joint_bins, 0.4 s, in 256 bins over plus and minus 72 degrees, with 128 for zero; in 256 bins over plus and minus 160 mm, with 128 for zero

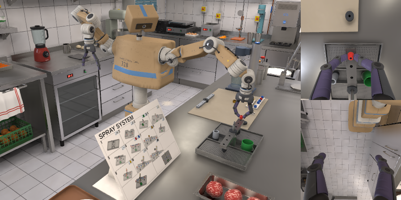R joints 149 27 -110 120 -71 49 92, 288 -192 289, 0 0 -100, 0 100 0, 126, tips 0 -74 146, 0 74 147. L joints -13 119 -53 62 -45 53 -18, 97 761 124, -12 -3 -99, -3 100 -2, 12, tips 0 14 145, 0 -14 146. Torso joints 551. Base. Camera 1448 1065 774, -76 -51 -40, -56 83 1

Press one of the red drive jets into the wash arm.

128 128 128 128 128 128 128 255 128 128 128 128 128 128 130 126 128 129 128 125 129 0 128 128 128 128 128 128 128 128 128 128
